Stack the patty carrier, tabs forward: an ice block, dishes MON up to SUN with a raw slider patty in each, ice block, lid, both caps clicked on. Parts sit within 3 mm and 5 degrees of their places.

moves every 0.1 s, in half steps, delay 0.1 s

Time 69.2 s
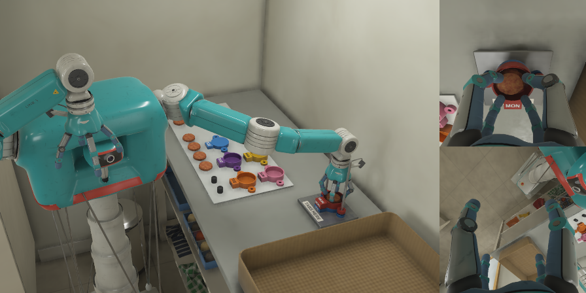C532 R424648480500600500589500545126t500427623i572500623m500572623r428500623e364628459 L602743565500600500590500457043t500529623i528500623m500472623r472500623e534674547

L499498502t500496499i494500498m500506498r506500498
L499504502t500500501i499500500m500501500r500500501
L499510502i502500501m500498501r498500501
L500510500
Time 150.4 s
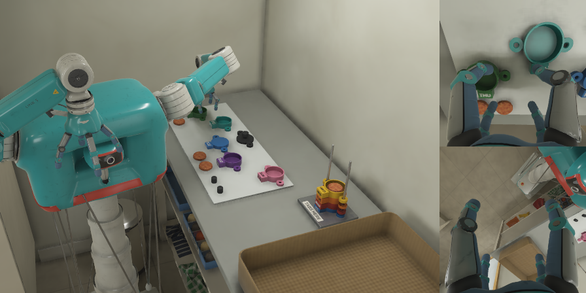C532 R424648480500600500589500545126t500427623i572500623m500572623r428500623e364628459 L489740721500600500591500459086t500549623i549500623m500450623r451500623e508660656

hold
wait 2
L501498498
hold
hold
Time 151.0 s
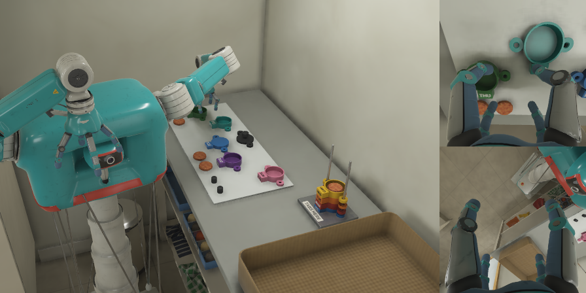C532 R424648480500600500589500545126t500427623i572500623m500572623r428500623e364628460 L489740720500600500591500459086t500549623i549500623m500450623r451500623e508659656

hold
B496500500
B484500500
L498500503 B470500500
B462501497
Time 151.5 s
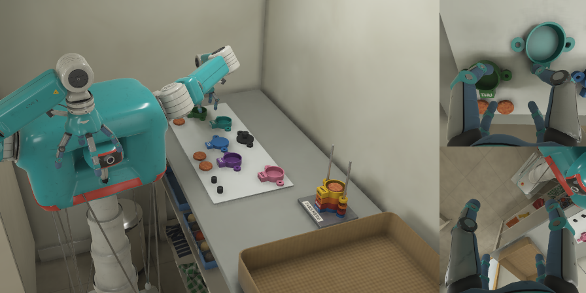C532 R423649483500600501589500546126t500427623i572500623m500572623r428500623e361628465 L486740724500600501591500459086t500549623i549500623m500450623r451500623e504659662

B464501496
B475501496
hold
hold
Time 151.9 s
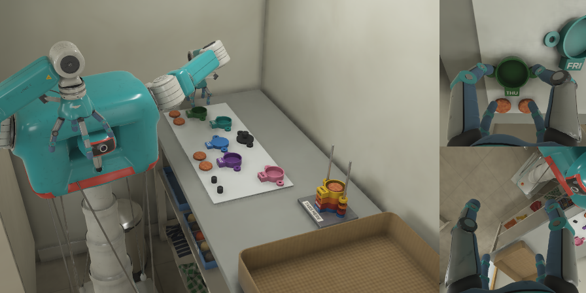C532 R415648497501600500589500545126t500427623i572500623m500572623r428500623e356628475 L480741737500600500591499459086t500549623i549500623m500450623r451500623e500659671

hold
hold
hold
hold
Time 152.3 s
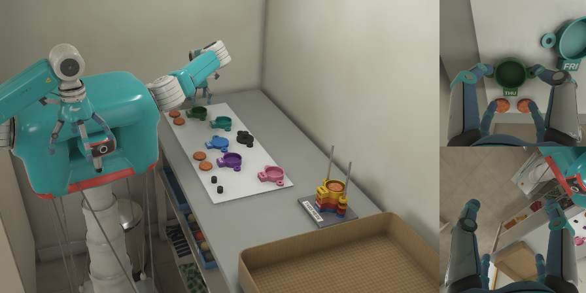C532 R415648496500600500589500545126t500427623i572500623m500572623r428500623e356628475 L481740736500600500591500459086t500549623i549500623m500450623r451500623e500659671

hold
B500500500
hold
hold
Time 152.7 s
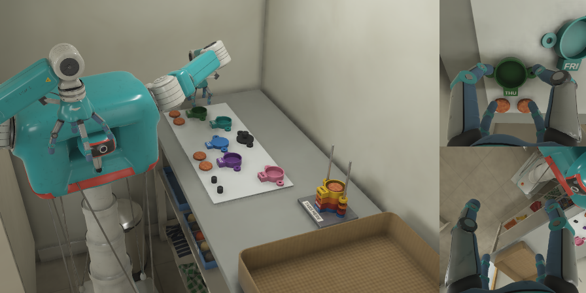C532 R416648496500600500589500545126t500427623i572500623m500572623r428500623e356628475 L481740736500600500591500459086t500549623i549500623m500450623r451500623e500659671

hold
hold
L498522503500502500500
L496546507
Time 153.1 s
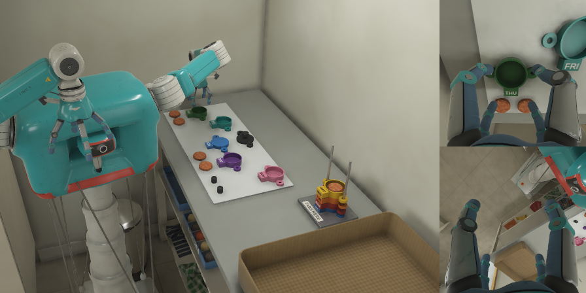C532 R416648496500600500589500545126t500427623i572500623m500572623r428500623e356628475 L481740736500600500591500458086t500549623i549500623m500450623r451500623e499660672

L496558507
L498556503500502500500
L499542502
L499524502
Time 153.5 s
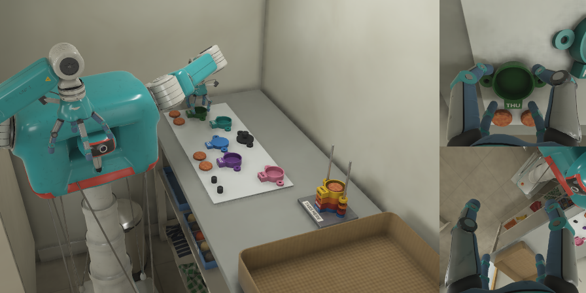C532 R416648496500600500589500545126t500427623i572500623m500572623r428500623e356628475 L480753737500600500590500457086t500549623i549500623m500450623r451500623e495667674

L499508502
L500502500
hold
Lt500491500i492500500m500508500r509500500
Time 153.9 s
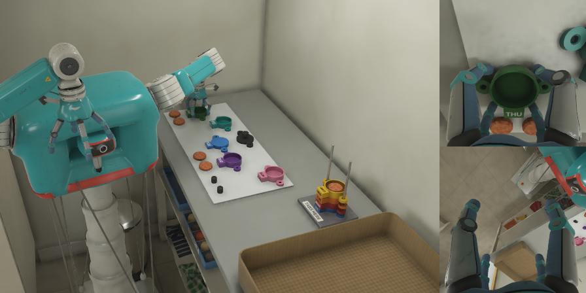C532 R416648496500600500589500545126t500427623i572500623m500572623r428500623e356628475 L480755737500600500590500457086t500549623i549500623m500450623r451500623e495668674

Lt500488500i488500500m500512500r512500500
Lt500488500i488500500m500512500r512500500
Lt500497499i494500499m500506499r506500499
Lt500489497i483500496m500518496r518500496
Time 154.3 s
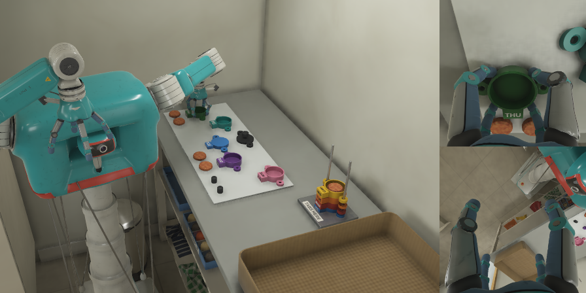C532 R416648496500600500589500545126t500427623i572500623m500572623r428500623e356628475 L480755737500600500590500457072t500542624i543500623m500456624r457500623e495668674

Lt500480495i471500492m500529492r529500492
Lt500479495i469500491m500531491r531500491
hold
hold
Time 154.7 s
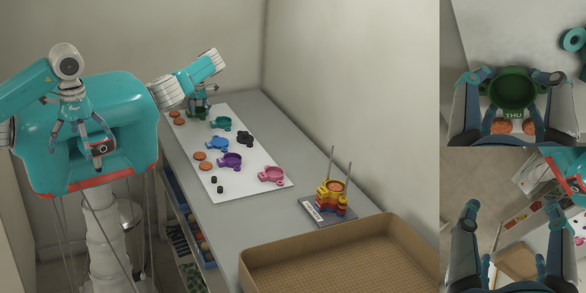C532 R416648496500600500589500545126t500427623i572500623m500572623r428500623e356628475 L481755737500600500590500457070t500541623i542500623m500458623r459500623e495668674

L500472500
L502444497
L510424483
L523420463
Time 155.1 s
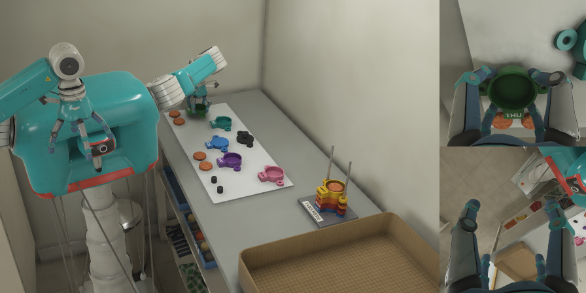C532 R416648496500600500589500545126t500427623i572500623m500572623r428500623e356628475 L481748736500600500590500457070t500541623i541500623m500458623r459500623e499662672

L541434438
L551456421
L555466414
L555468414
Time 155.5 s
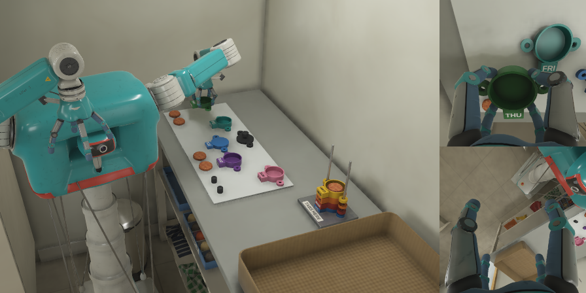C532 R416648496500600500589500545126t500427623i572500623m500572623r428500623e356628475 L490735722500600501590500457070t500541623i541500623m500458623r459500623e515651657

L554470411
L556470412
L556468412
L555468414e538476407
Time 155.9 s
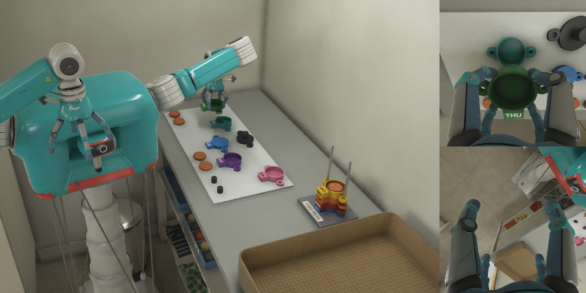C532 R416648496500600500589500545126t500427623i572500623m500572623r428500623e356628475 L502729703500600501590500457070t500541623i541500623m500458623r459500623e526644638

L555470414
L555470414
L556470412
L556468412
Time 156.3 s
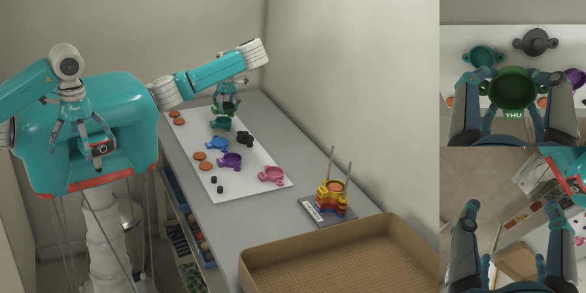C532 R416648496500600500589500545126t500427623i572500623m500572623r428500623e356628475 L514723684500600501590500457070t500541623i541500623m500458623r459500623e532639617

L555468414
L555470414
L553470413
L554468416
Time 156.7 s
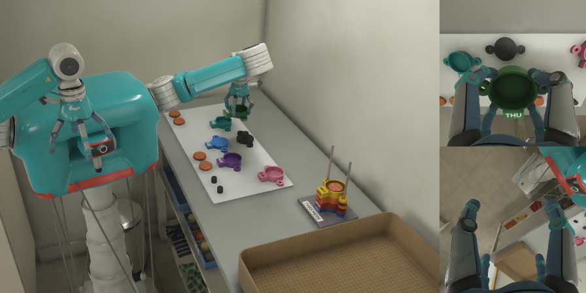C532 R416648496500600500589500545126t500427623i572500623m500572623r428500623e356628475 L525717667500600500590500457070t500541623i541500623m500458623r459500623e531636600

L554468416
L555470414
L555470414
L555468414e466496429
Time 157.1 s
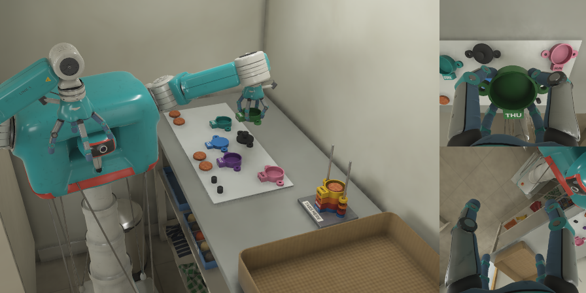C532 R416648496500600500589500545126t500427623i572500623m500572623r428500623e356628475 L539710646500600500590500457070t500541623i541500623m500458623r459500623e525635575

L555468414e464496437
L554468416e467500445
L554468416e468504450
L555468414499502502500e471506457
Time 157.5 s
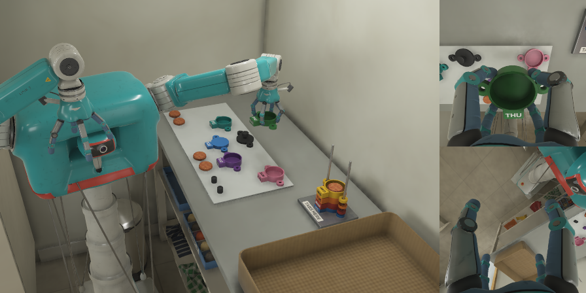C532 R416648495500600500589500545126t500427623i572500623m500572623r428500623e356628475 L551703627500600500590500457070t500541623i541500623m500458623r459500623e517635562

L555468414e475506463
L555470414e478506469
L555470414e481506476
L555470414e487508482
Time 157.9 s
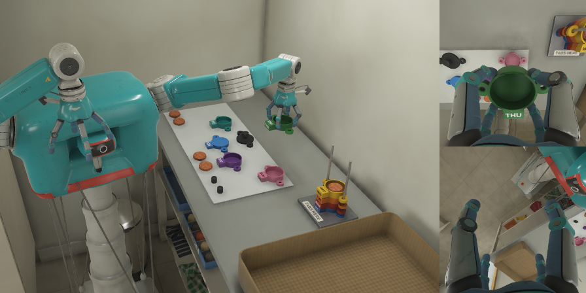C532 R416648496500600500589500545126t500427623i572500623m500572623r428500623e356628475 L563697607499600500590501456070t500541623i541500623m500458623r459500623e512637555

L555472414e493510487
L555478414e499512493
L557484415e505514498
L557486415e511516504
